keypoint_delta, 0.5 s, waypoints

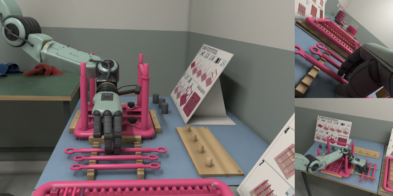R -84 345 725, 3 94 -34, 8 -34 -94, 18, tips 20 38 148, 31 75 150, 8 74 150, -13 48 80. Base. Camera 372, 1 27 96, 100 -3 0

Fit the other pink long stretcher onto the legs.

R500500500501498493499503507t500504500i500495500m499498500r500500500 B500500500
